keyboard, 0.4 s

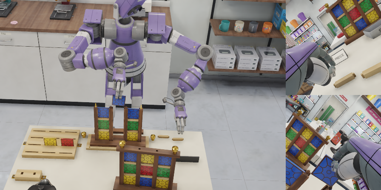R -72 1054 1468, -9 90 -42, 4 -42 -91, 0, tips 19 64 113, 21 76 126, 4 75 126, -10 38 59. L 262 1321 1521, 4 87 -50, -8 50 86, 7, tips 20 -63 113, 21 -85 125, 4 -85 125, -10 -38 59. Base. Camera 1367, 3 58 81, 100 -5 0

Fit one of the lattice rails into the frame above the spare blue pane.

L> f11
